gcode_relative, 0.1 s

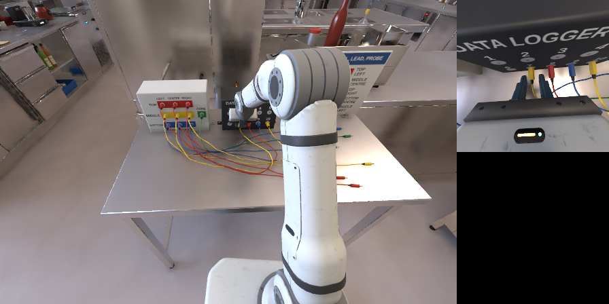R 702 134 61, 52 6 -85, 9 -100 -1, 24. Base. Head 3 46. Camera 4 154 591, 70 4 -72, 5 -100 0

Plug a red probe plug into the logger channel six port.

G91 G1 X-9.9 Y-14.4 Z5.0 A0.0 B-0.2 C-3.3 S24.5
